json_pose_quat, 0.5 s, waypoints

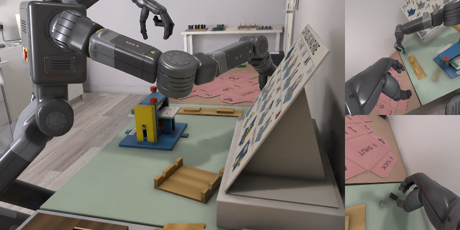R 639 -397 55, 5 0 -100, 99 13 5, 24, tips 15 27 124, 24 66 125, 6 66 126, -10 40 66, -22 39 60. L 346 -132 273, 0 0 -100, -71 71 0, 60, tips 15 -9 124, 24 -84 125, 6 -85 125, -10 -40 66, -21 -39 60. Base. Camera -156 -1186 402, 43 83 -34, 88 -48 -5
{"right": {"position": [0.639, -0.397, 0.055], "rotation": [0.019, 0.660, 0.751, 0.018], "gripper": 0.024, "thumb": [0.015, 0.027, 0.124], "index": [0.024, 0.066, 0.125], "middle": [0.006, 0.066, 0.126], "ring": [-0.010, 0.040, 0.066], "little": [-0.022, 0.039, 0.060]}, "left": {"position": [0.346, -0.132, 0.273], "rotation": [0.000, -0.383, 0.924, 0.000], "gripper": 0.060, "thumb": [0.015, -0.009, 0.124], "index": [0.024, -0.084, 0.125], "middle": [0.006, -0.085, 0.125], "ring": [-0.010, -0.040, 0.066], "little": [-0.021, -0.039, 0.060]}, "base": [0.000, 0.000, 0.000]}

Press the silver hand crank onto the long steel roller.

{"right": {"position": [0.640, -0.396, 0.026], "rotation": [0.019, 0.663, 0.748, 0.022], "thumb": [0.015, 0.027, 0.125], "index": [0.023, 0.067, 0.125], "little": [-0.021, 0.040, 0.059]}, "left": {"index": [0.024, -0.083, 0.125]}}
